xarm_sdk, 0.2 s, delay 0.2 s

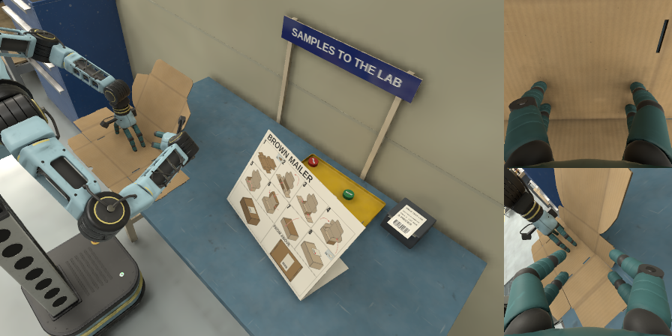R 443 -202 149, 22 76 -61, 74 -54 -40, 59, tips 18 -38 131, 19 38 131, -19 39 131, -19 -38 131. L 412 50 15, 0 0 -100, 0 100 0, 112, tips 19 67 131, 19 -66 131, -19 -66 131, -19 66 131. Base. Camera 18 -972 956, 51 45 -73, 71 -70 6
right.set_servo_cartesian([442.6, -201.8, 148.6, -146.5, -43.2, 29.6])
right.set_gripper_position(448)
right.move_thumb(18.5, -37.6, 131.1)
right.move_index(18.6, 37.5, 131.4)
right.move_middle(-18.6, 38.5, 131.3)
right.move_ring(-18.6, -38.0, 131.3)
left.set_servo_cartesian([411.9, 50.3, 14.9, -179.9, 0.0, -179.8])
left.set_gripper_position(850)
left.move_thumb(18.6, 67.0, 131.1)
left.move_index(18.6, -65.7, 131.1)
left.move_middle(-18.6, -66.1, 131.2)
left.move_ring(-18.6, 66.4, 131.0)
base.move(0.0, 0.0, 0.0)

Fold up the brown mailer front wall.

right.set_servo_cartesian([410.1, -158.5, 140.8, -168.8, -34.0, 47.0])
right.set_gripper_position(450)
right.move_thumb(18.4, -38.2, 130.4)
right.move_index(18.6, 37.4, 131.4)
right.move_middle(-18.6, 37.8, 131.2)
right.move_ring(-18.6, -38.0, 130.6)
left.set_servo_cartesian([411.1, 50.7, 8.5, -179.8, 0.2, -179.8])
left.move_thumb(18.4, 65.5, 131.3)
left.move_index(18.6, -64.9, 131.7)
left.move_middle(-18.6, -65.9, 131.3)
left.move_ring(-18.6, 65.7, 131.3)
